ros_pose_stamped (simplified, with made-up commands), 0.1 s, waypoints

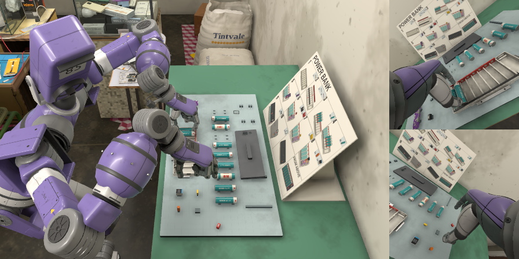R 509 -225 161, 0 -1 -100, 100 0 0, 51, tips 15 2 124, 15 92 126, 6 44 75, -10 41 66. L 468 73 55, 0 0 -100, -100 0 0, 25, tips 15 -18 125, 16 -73 125, 6 -43 74, -10 -40 66. Base. Camera 509 -857 911, -1 73 -68, 100 0 -1
right_pose: {position: {x: 0.5089, y: -0.2249, z: 0.1613}, orientation: {x: 0.707, y: 0.707, z: -0.002, w: 0.002}}
right_gripper: {position: 0.0512}
right_thumb: {thumb_x: 0.0154, thumb_y: 0.0017, thumb_z: 0.1242}
right_index: {index_x: 0.0154, index_y: 0.0919, index_z: 0.1259}
right_middle: {middle_x: 0.0061, middle_y: 0.0438, middle_z: 0.0745}
right_ring: {ring_x: -0.0101, ring_y: 0.0407, ring_z: 0.0661}
left_pose: {position: {x: 0.4682, y: 0.0729, z: 0.0549}, orientation: {x: 0.708, y: -0.707, z: -0.001, w: 0.002}}
left_gripper: {position: 0.0253}
left_thumb: {thumb_x: 0.0153, thumb_y: -0.0177, thumb_z: 0.1246}
left_index: {index_x: 0.0155, index_y: -0.0730, index_z: 0.1251}
left_middle: {middle_x: 0.0065, middle_y: -0.0431, middle_z: 0.0741}
left_ring: {ring_x: -0.0099, ring_y: -0.0401, ring_z: 0.0663}
base: {forward: 0.0000, left: 0.0000, turn_left: 0.000}

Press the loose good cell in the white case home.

right_pose: {position: {x: 0.5087, y: -0.2256, z: 0.1610}, orientation: {x: 0.707, y: 0.707, z: -0.003, w: 0.002}}
right_thumb: {thumb_x: 0.0153, thumb_y: 0.0020, thumb_z: 0.1248}
right_index: {index_x: 0.0155, index_y: 0.0921, index_z: 0.1258}
right_middle: {middle_x: 0.0061, middle_y: 0.0439, middle_z: 0.0746}
right_ring: {ring_x: -0.0101, ring_y: 0.0408, ring_z: 0.0662}
left_pose: {position: {x: 0.4684, y: 0.0730, z: 0.0542}, orientation: {x: 0.711, y: -0.703, z: -0.004, w: -0.001}}
left_gripper: {position: 0.0215}
left_thumb: {thumb_x: 0.0153, thumb_y: -0.0197, thumb_z: 0.1246}
left_index: {index_x: 0.0145, index_y: -0.0730, index_z: 0.1251}
left_middle: {middle_x: 0.0065, middle_y: -0.0441, middle_z: 0.0741}
left_ring: {ring_x: -0.0099, ring_y: -0.0401, ring_z: 0.0653}
base: {forward: -0.0003, left: -0.0006, turn_left: -0.001}
